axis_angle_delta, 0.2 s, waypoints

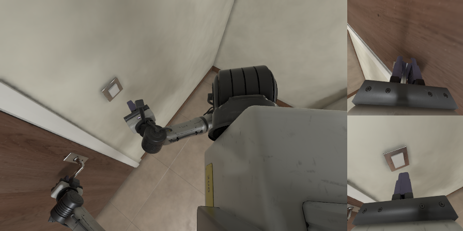R 346 -324 1216, 61 -77 -17, -78 -62 0, 0. L 630 -35 1009, 60 -43 -68, 61 -30 73, 16. Base. Camera 164 -59 1746, 3 -41 -91, -100 -7 0

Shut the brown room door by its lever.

right position: 0.0 0.0 0.0
left position: 0.3 0.1 0.1; rotation: 0.92 -0.33 0.20 2.5; gripper: 0.0
base: 0.0 0.0 0.0
